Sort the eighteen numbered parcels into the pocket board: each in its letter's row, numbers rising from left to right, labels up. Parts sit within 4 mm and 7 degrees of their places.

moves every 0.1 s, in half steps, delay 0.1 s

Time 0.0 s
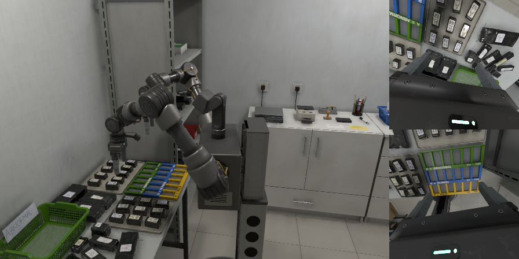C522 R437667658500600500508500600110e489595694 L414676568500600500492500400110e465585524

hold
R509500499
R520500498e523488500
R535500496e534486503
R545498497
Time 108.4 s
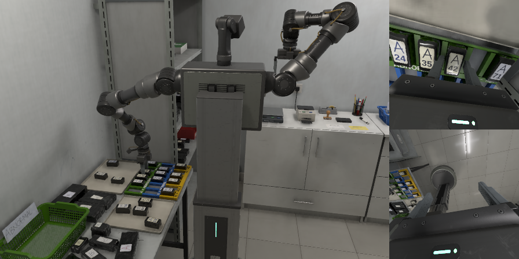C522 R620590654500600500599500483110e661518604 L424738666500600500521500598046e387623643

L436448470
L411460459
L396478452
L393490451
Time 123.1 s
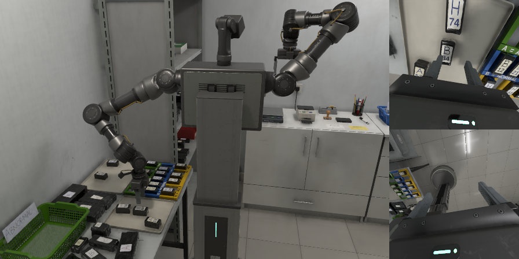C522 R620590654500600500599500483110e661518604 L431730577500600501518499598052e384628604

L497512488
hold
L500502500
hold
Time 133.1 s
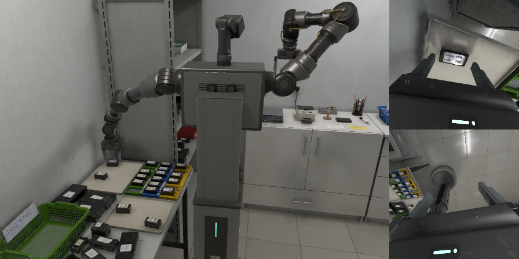C522 R620590654500600500599500483110e661518604 L367737702500600500599500490086e402629665

L500522500e527528510
Le516518504
hold
L500500500
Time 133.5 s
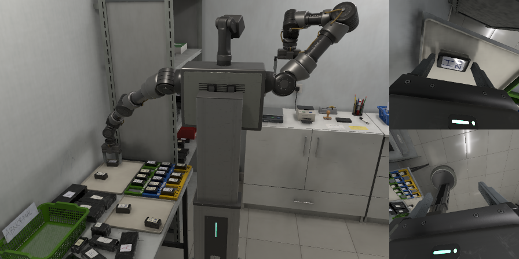C522 R620590654500600500599500483110e661518604 L368741702500600500599500490086e406633666

L503500501500500500482
hold
L500500500
hold
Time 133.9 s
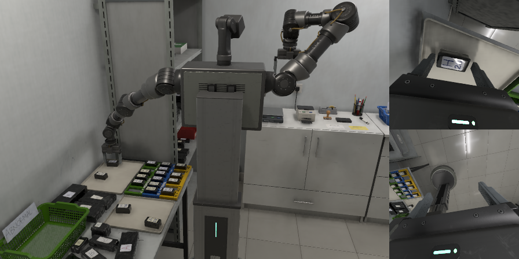C522 R620590654500600500599500483110e661518604 L368741702500600500599500490079e406633666

hold
hold
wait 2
L500492500
L500478500
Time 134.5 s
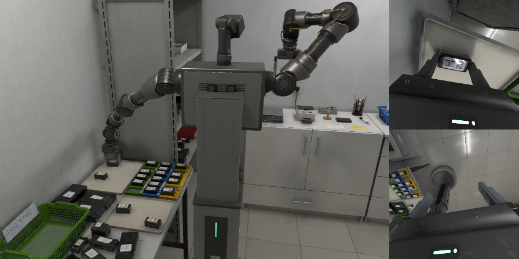C522 R620590654500600500599500483110e661518604 L368741702500600500599500490071e406633666

L501452497
L509436492
L530434476
L556444458
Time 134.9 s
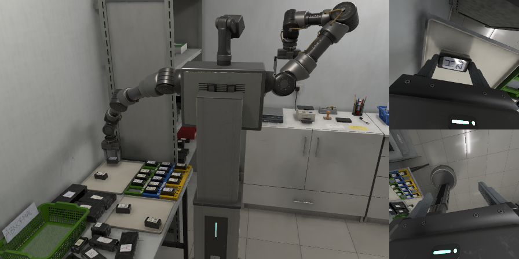C522 R619590654500600500599500483110e661518604 L368734701500600500599500490071e397623662

L580462442499502498500
L595478433
L603494426499504498500
L604500423
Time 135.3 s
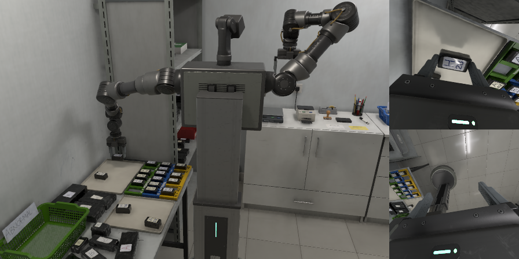C522 R620590654500600500599500483110e661518604 L384725689499600500599501489071e383608648

L605502422499504498500
L602500422
L602500424499504498500
L601500423
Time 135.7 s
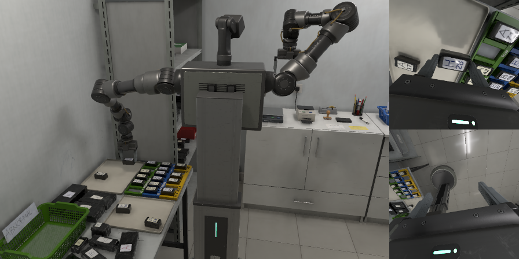C522 R620590654500600500599500483110e661518604 L404725674499600500599501487071e381607643

L602500424499504498500
L602500424
L601500427500504500500
L602500424500504500500e520542518
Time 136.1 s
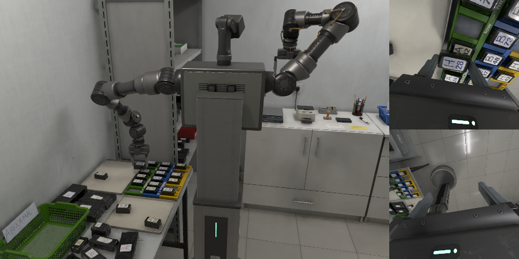C522 R620590654500600500599500483110e661518604 L421725661500600500599500485071e382610643

L602500424500504500500e525550523
L600500425499504498500e532560523
L602502424e540574525
L600502425500504500500e552584530
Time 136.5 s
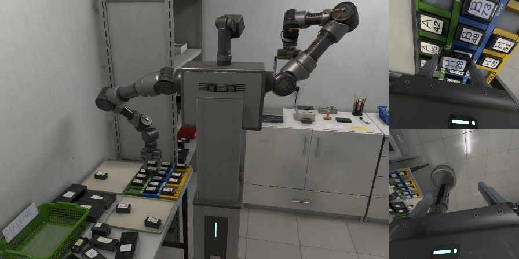C522 R620590654500600500599500483110e661518604 L440725646500600500598500482071e387619647

L596502430e564590534
L586506436500502500500e574586536
L567512452500502500500
L547514466
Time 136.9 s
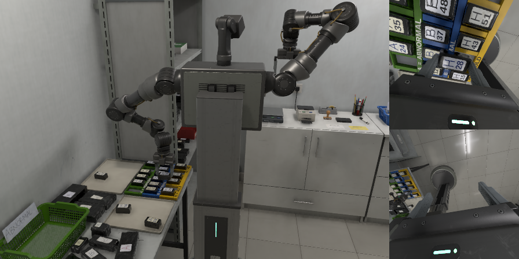C522 R620590654500600500599500483110e661518604 L459726632500600500598500480071e399636653

L526514480
L510512489
L501508497
hold
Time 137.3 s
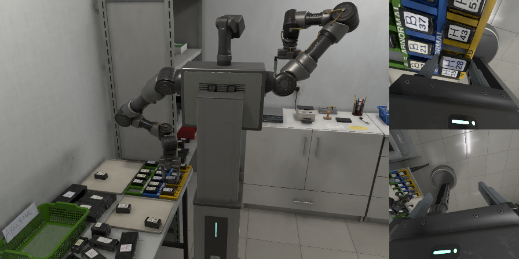C522 R620590654500600500599500483110e661518604 L466729628500600500598500480071e406644655

hold
hold
hold
L500514500500502500500
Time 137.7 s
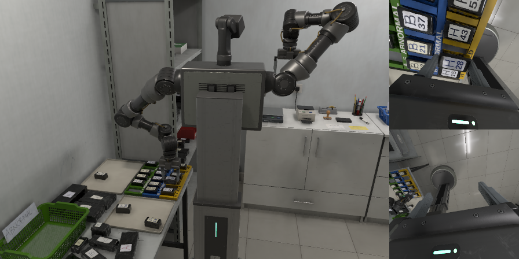C522 R620590654500600500599500483110e661518604 L466729628500600500598500480071e406644654

L497530499
L496540500
L498540501
L501536502
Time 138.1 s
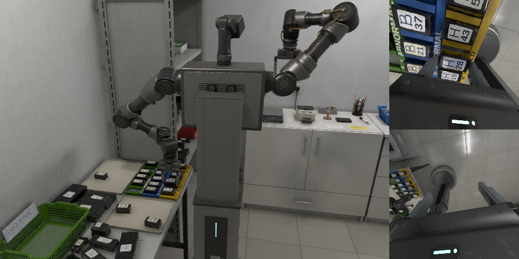C522 R620590654500600500599500483110e661518604 L465734628499600500598501479071e404645651

L503528501
L502518499
L502512499499500498509
hold
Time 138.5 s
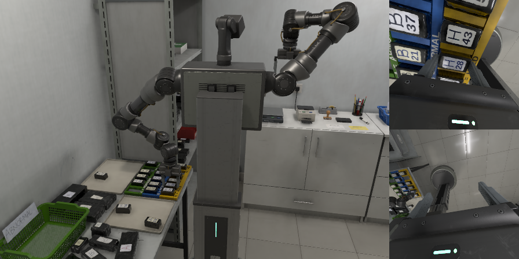C522 R620590654500600500599500483110e661518604 L465740628500600500598500479071e404646649

hold
hold
hold
hold
L500490500
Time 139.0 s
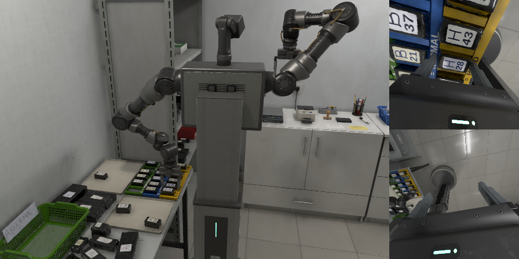C522 R620590654500600500599500483110e661518604 L465741628500600500598500479080e404646648

L498476497
L494458482500496500500
L494448466500492500472
L493456456500486500500
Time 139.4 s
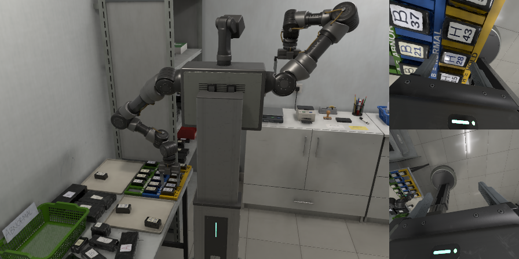C522 R620590654500600500599500483110e661518604 L465734625500600500598500481080e402644648

L492472454500484500500
L492486454500484500500e467494436
L493488456500484500500e462492415
L493486456500484500500e461492398
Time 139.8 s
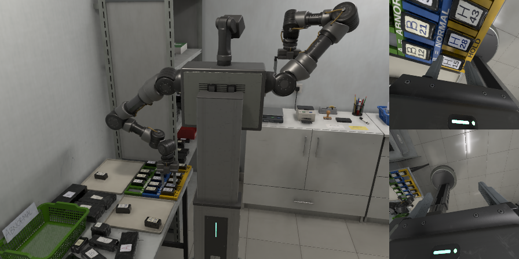C522 R620590654500600500599500483110e661518604 L463730616500600500600500492052e396643637

L492488458500482500500e470496385
L491494461502480499500e485506379
L488500460502478499500e500510384
L486502460503478501500e506512392
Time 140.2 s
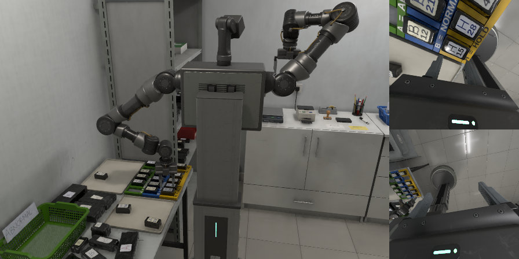C522 R619590654500600500599500483110e661518604 L462728608501600499600499503052e392642621

L483504459503476501500e509508404
L483502447503470501500e511504415
L478502418503454501500
L474502392501438502500
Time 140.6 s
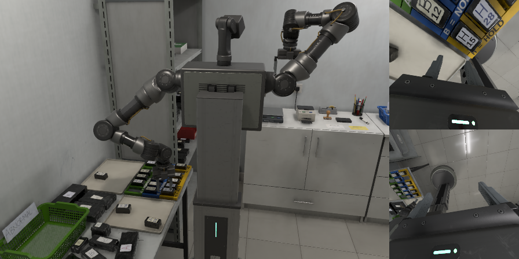C522 R620590654500600500599500483110e661518604 L459728598500600499598500521052e393644603

L474502381501430502500
L474502381501430502500
L476500380500430500500
L475502385500434500500
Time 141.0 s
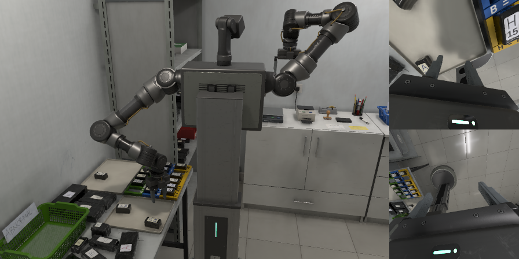C522 R620590654500600500599500483110e661518604 L454728575500600500578500563052e394640586

L478506395500438500500
L481510412500444500500e511494468
L487514434500452500500e512504484
L491516461500464500500
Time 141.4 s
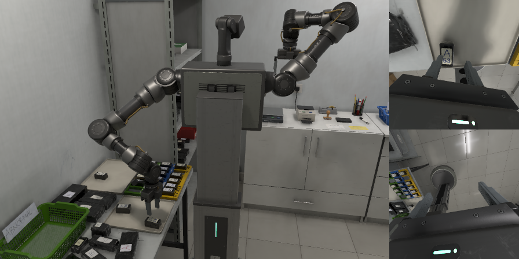C522 R620590654500600500599500483110e661518604 L449730555500600501543499590052e396637576

L496516481498476501500
L498510497
L500504500500496500500
hold
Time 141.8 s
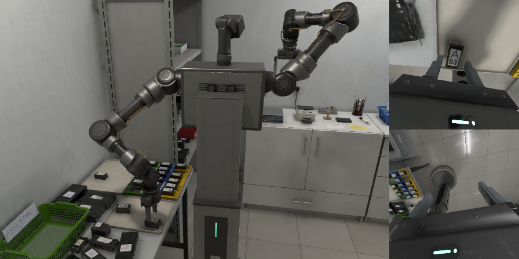C522 R620590654500600500599500483110e661518604 L449732552500600500533500594052e397637575

hold
hold
hold
L503514501498502501500
L504530500
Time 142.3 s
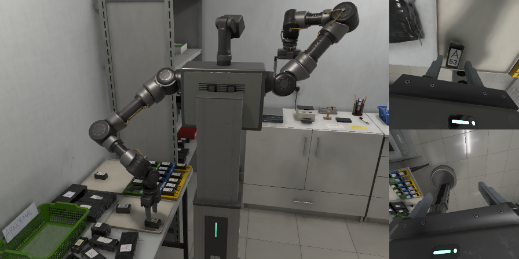C522 R620590654500600500599500483110e661518604 L449732552500600500533500595052e397637575

L504540500500502500500
L502538499
L500530500
L500520500
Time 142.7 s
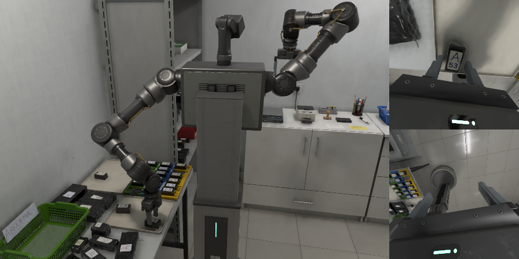C522 R620590654500600500599500483110e661518604 L449738552500600500534500594052e399640576

L500510500
hold
hold
L500500500500500500482
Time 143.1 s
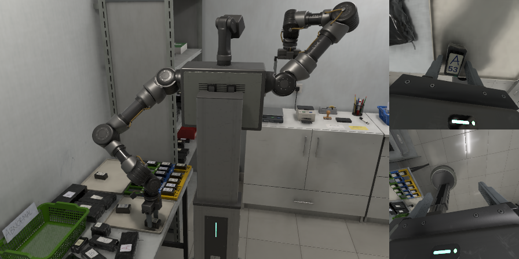C522 R620590654500600500599500483110e661518604 L449741552500600500534500594052e400642576

hold
hold
hold
hold
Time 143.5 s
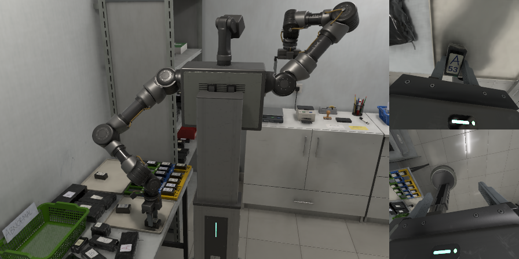C522 R620590654500600500599500483110e661518604 L449741552500600500534500594037e400642576

hold
L500490500
L500478500
L499456503
L499440510
L492436535
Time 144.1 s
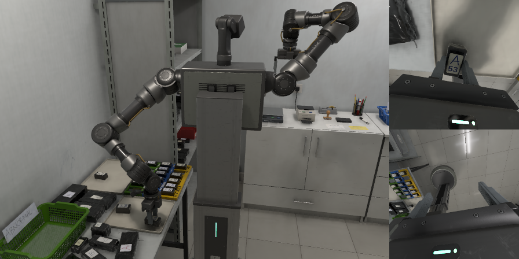C522 R620590654500600500599500483110e661518604 L449736553500600500534500594037e397638576

L489446564
L482464596500498500500e461480560
L479480612e460486579
L479492619500496500500e461486592
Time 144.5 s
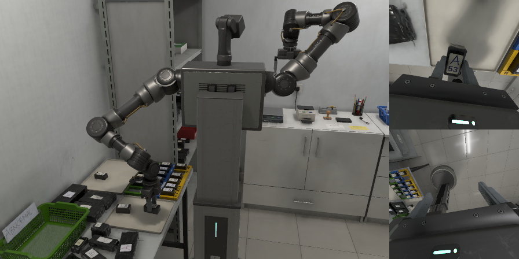C522 R620590654500600500599500483110e661518604 L447727563500600500534500594037e392634581

L480498620
L479500619502496499500
L479500619
L480500620499496498500
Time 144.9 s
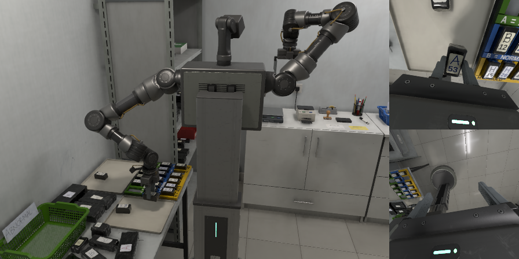C522 R620590654500600500599500483110e661518604 L443726589500600500531500595037e384629605

L480500620499496498500
L476500618
L477500620500496500500
L476500618498496501500
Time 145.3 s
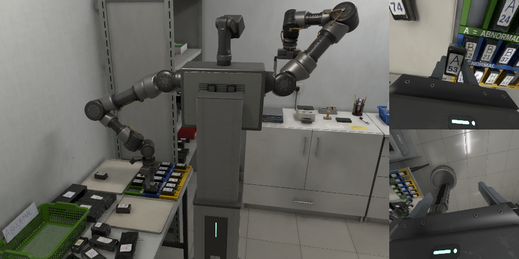C522 R620590654500600500599500483110e661518604 L440726610501600501529499596037e381622620

L478500617498496501500
L476500618498496501500
L477500620498496501500
L477500620498496501500
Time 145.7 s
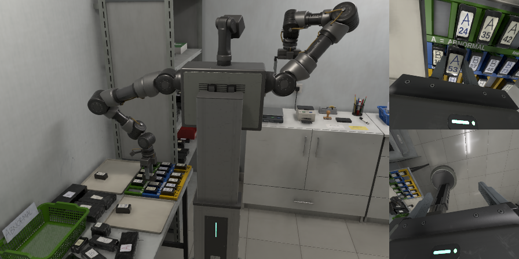C522 R620590654500600500599500483110e661518604 L435726637500600500526500596037e381617634

L478500617498496501500
L478500617500496500500
L480500616500496500500
L482504608
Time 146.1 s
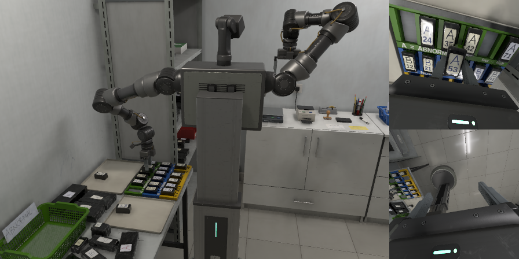C522 R620590654500600500599500483110e661518604 L431726657500600500524500597037e384618640

L483508598500498500500
L488512574500498500500e519514533
L491514552
L495514526501498502500
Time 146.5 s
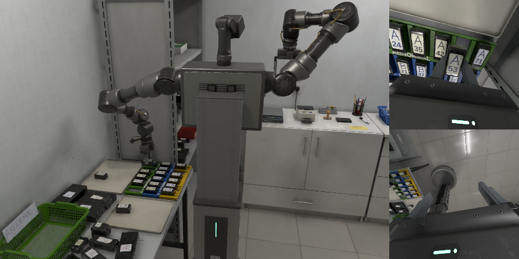C522 R620590654500600500599500483110e661518604 L428727678500600499522501598037e388622648

L497510511
L499506503
L500502500
hold
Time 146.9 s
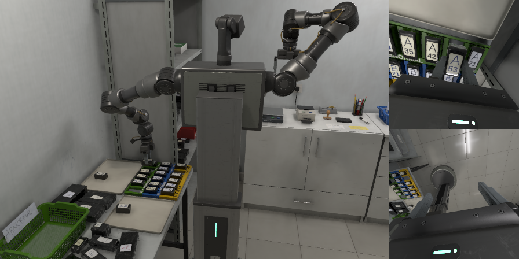C522 R620590654500600500599500483110e661518604 L427729680500600500521500598037e389623649

hold
hold
L499514498
L499530498
L501540497
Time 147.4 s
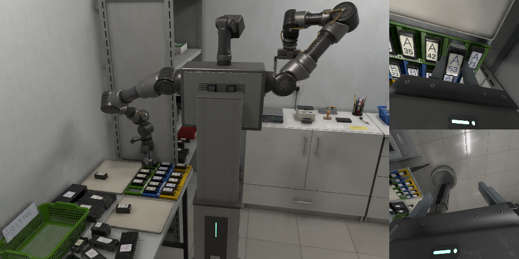C522 R620590654500600500599500483110e661518604 L427731680500600500521500598037e390625649

L502538499
L500534500
L500530500
L500520500
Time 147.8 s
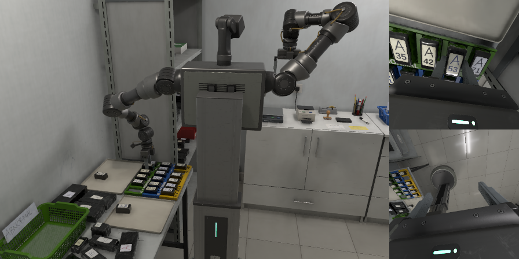C522 R620590654500600500599500483110e661518604 L427738680500600500521500598037e392629649

L500512500500500500510
L500504500502500499509
hold
L500502500500500500500
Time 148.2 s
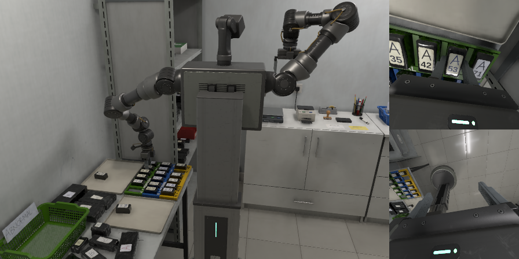C522 R620590654500600500599500483110e661518604 L427741680500600500521500598046e392630648

hold
hold
hold
L500490500
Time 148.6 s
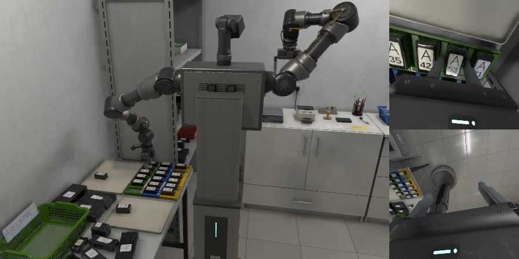C522 R620590654500600500599500483110e661518604 L427741680500600500521500598046e393630649

L497480499
L485462497500496500500
L470450492500492500540
L440448484500478500500
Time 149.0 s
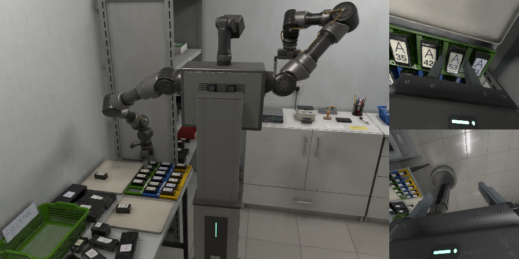C522 R620590654500600500599500483110e661518604 L426736680500600500520500598046e391628648

L416456475500466500500
L395472471500452500500
L391488471500444500500
L388498470500438500500
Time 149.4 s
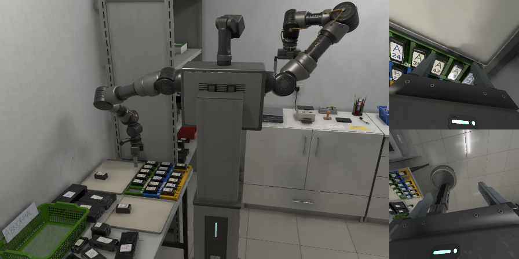C522 R620590654500600500599500483110e661518604 L409728675500600500495500600086e383616642

L388500470500434500500
L388500470500430500500
L388500470500428500500
L388500470500428500500
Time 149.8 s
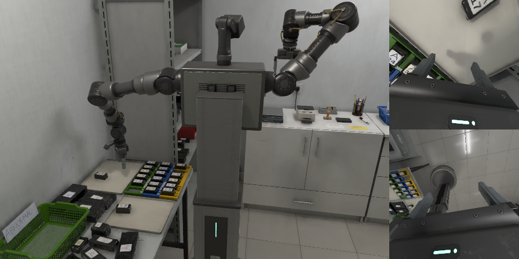C522 R620590654500600500599500483110e661518604 L387728670500600500451500587086e379608636

L391500471500430500500
L401504472500434500500
L414508476500440500500
L439514482500448500500
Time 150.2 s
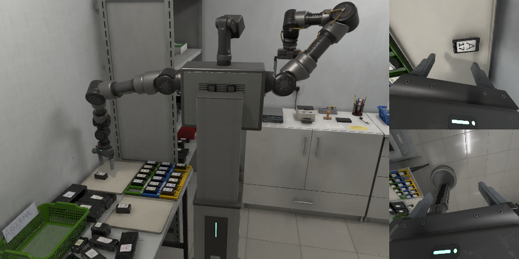C522 R619590654500600500599500483110e661518604 L364729664501600500414500551086e378607633

L459516489500458500500
L478516494498470501500
L492512498499484503500
hold
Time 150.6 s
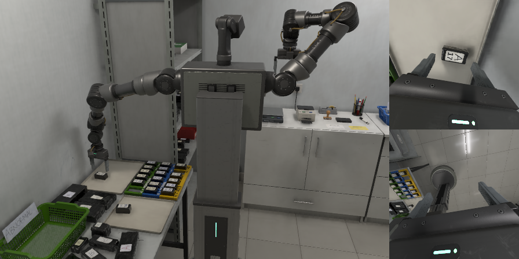C522 R619590654500600500599500483110e661518604 L359732663500600500405500531086e379611633

hold
hold
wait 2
L499514503
L499528503
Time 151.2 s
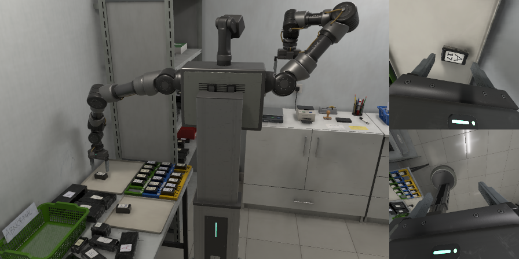C522 R620590654500600500599500483110e661518604 L359732663500600500405500531086e380611633

L501538502502502499500
L500536500
L500530500
L500522500500500500482
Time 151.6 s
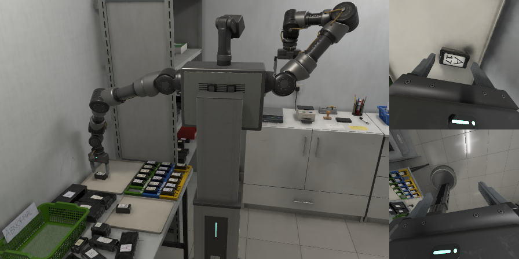C522 R620590654500600500599500483110e661518604 L359738663500600500405500532086e381617634

L500512500
hold
hold
hold
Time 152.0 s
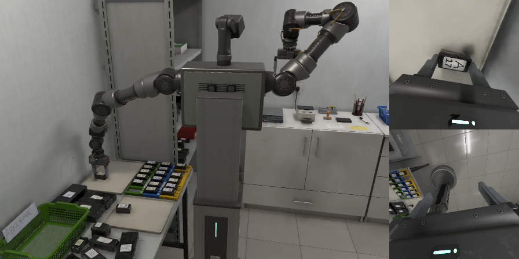C522 R620590654500600500599500483110e661518604 L359742663500600500405500532071e383621634

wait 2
L500490500
L500476500
L502454499
L508440493
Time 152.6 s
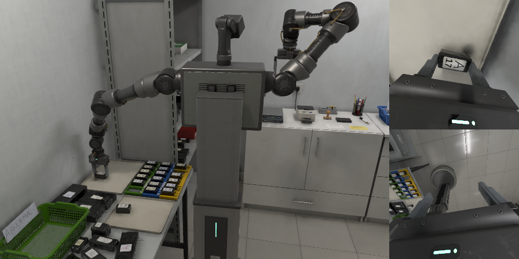C522 R619590654500600500599500483110e661518604 L359740663500600500405500532071e382619634

L527436479
L551444464499498498500
L578462447499496498500
L591478438
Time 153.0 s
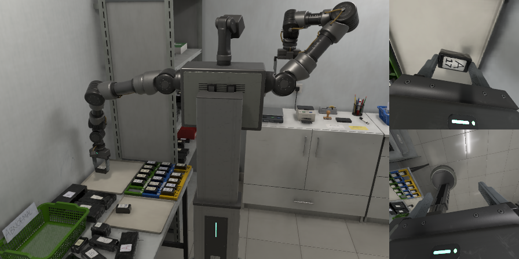C522 R619590654500600500599500483110e661518604 L364728659500600500405500531071e377604631

L600490433499496498500
L601496432500494500500
L600500433500494500500
L600500430499494498500
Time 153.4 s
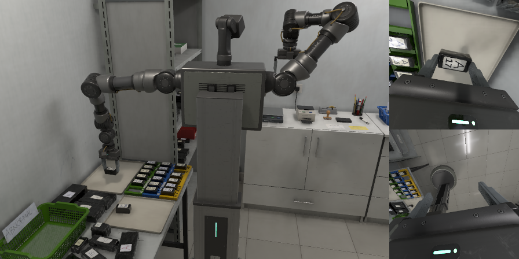C522 R620590654500600500599500483110e661518604 L382725647500600500404500528071e376596630

L599500431499494498500
L597500432
L591504438500496500500
L581508444500496500500
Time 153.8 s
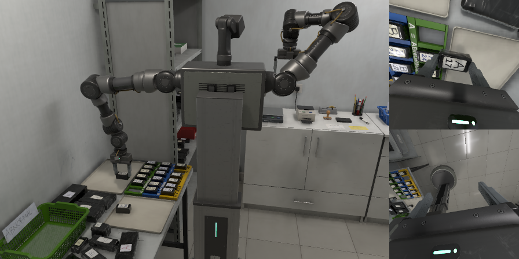C522 R620590654500600500599500483110e661518604 L403725632500600500403500524071e376599628

L562512459500494500500
L543514470
L524514486e504524500
L509512492
